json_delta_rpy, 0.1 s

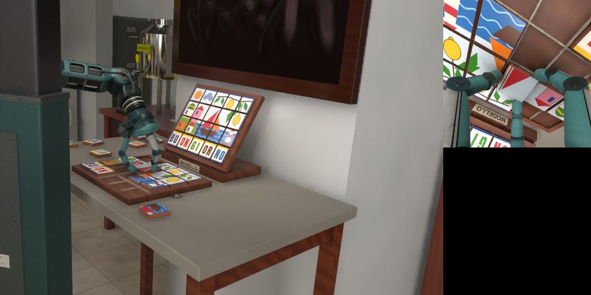R 154 -219 836, 7 -17 -98, 59 80 -10, 59, tips 0 -35 152, 34 19 152, -34 20 153. Base. Camera -957 -653 1195, 95 19 -24, 21 -97 6

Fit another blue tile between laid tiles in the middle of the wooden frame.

{"arm": {"grip": 0.45, "thumb": {"thumb_x": 0.0, "thumb_y": -5.1, "thumb_z": 0.1}, "index": {"index_x": 2.9, "index_y": 2.6, "index_z": 0.0}, "middle": {"middle_x": -2.3, "middle_y": 1.2, "middle_z": 0.0}}}
